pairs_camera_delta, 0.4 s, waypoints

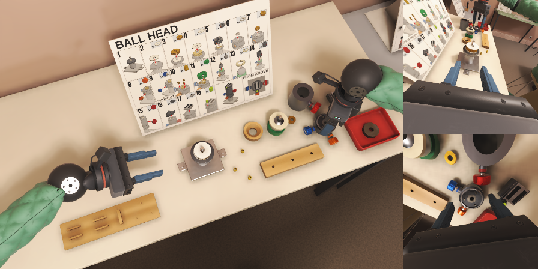R 364 -43 988, -3 42 91, 43 -82 39, 79. L -120 74 878, 88 -17 44, 35 87 -35, 45. Camera 950, 0 -37 -93

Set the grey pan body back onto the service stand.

R: position x=+1 y=+9 z=+25 rotation rx=+0.4 ry=-0.1 rz=-0.5 | L: position x=+0 y=+0 z=+0
